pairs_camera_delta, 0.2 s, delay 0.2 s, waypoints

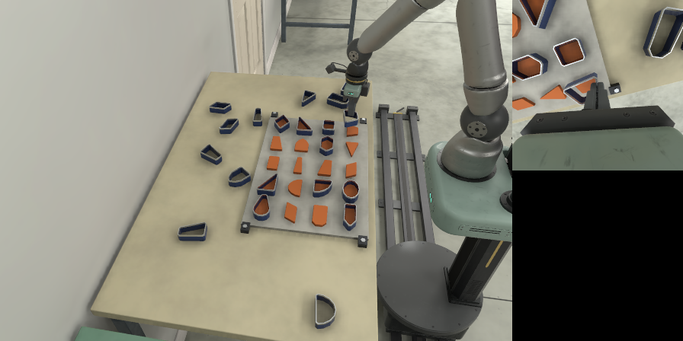R 325 -202 1404, 5 72 69, 39 -65 65, 1. Base. Camera 915, -5 -72 -69

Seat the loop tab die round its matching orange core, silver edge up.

position x=+13 y=+19 z=+4 rotation rx=+0.2 ry=+3.9 rz=+3.8 grip=-1 | base forward=+0 left=+0 turn_left=+0.0
